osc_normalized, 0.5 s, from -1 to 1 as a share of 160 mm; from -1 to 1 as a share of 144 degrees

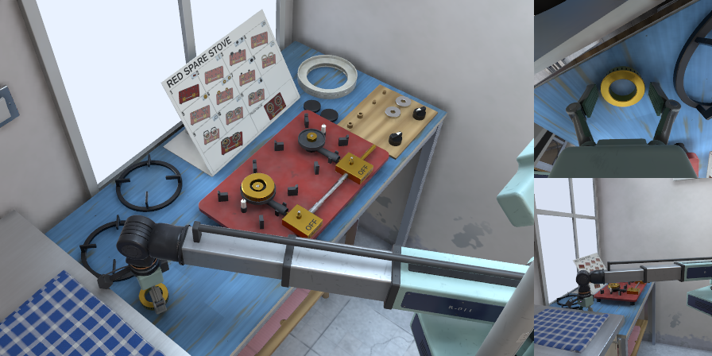R 307 794 17, 0 0 -100, 94 33 0, 81. Base. Camera -433 630 1241, 65 -9 -75, -14 -99 0

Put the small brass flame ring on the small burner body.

[0.000, 0.000, 0.000, 0.000, 0.000, 0.000, -0.10, 0.000, 0.000, 0.000]
